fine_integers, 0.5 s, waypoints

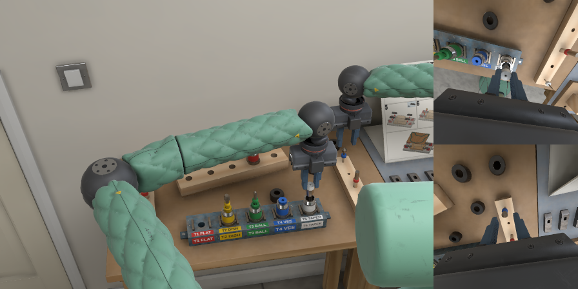R 799 -347 111, 0 0 -100, -20 -98 0, 33. L 655 -153 138, 0 1 -100, -20 -98 -1, 20. Base. Camera -167 324 1041, 75 -21 -63, -32 -95 -7
79896,-34698,11118,-31249,3124,-42,3255,65498,-15257,13762,-31185,3147,2,2041,0,0,0

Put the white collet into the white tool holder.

79898,-34629,11164,-31261,3134,-75,3255,65339,-15420,13391,-31203,3157,20,0,8,-3,0
